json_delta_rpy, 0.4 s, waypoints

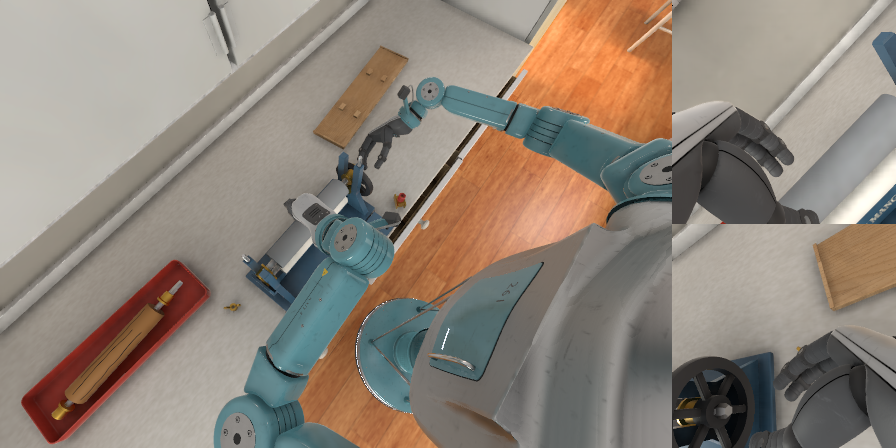R 484 -233 86, -26 93 -27, 72 0 -69, 43, tips 15 17 125, 21 76 126, 4 75 126. L 462 26 210, 15 -1 -99, -98 13 -15, 46, tips 15 -16 125, 21 -77 126, 4 -76 126. Base. Camera 289 176 801, 21 -29 -93, -79 -61 1

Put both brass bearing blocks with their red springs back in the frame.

{"right": {"position": {"x": -24.6, "y": 1.9, "z": 2.9}, "rotation": {"roll": -8.9, "pitch": -10.3, "yaw": 12.4}, "grip": 0.28, "thumb": {"thumb_x": 1.1, "thumb_y": 13.1, "thumb_z": -2.7}, "index": {"index_x": 0.0, "index_y": -9.9, "index_z": -1.5}, "middle": {"middle_x": 0.0, "middle_y": -6.0, "middle_z": -1.5}}, "left": {"position": {"x": -35.3, "y": 41.2, "z": -9.1}, "rotation": {"roll": 0.5, "pitch": 1.7, "yaw": -7.4}, "grip": 0.22, "thumb": {"thumb_x": 1.1, "thumb_y": -18.8, "thumb_z": -3.0}, "index": {"index_x": 0.0, "index_y": 14.2, "index_z": -2.0}, "middle": {"middle_x": 0.0, "middle_y": 8.3, "middle_z": -2.2}}, "base": {"forward": -0.1, "left": -0.2, "turn_left": 0.0}}
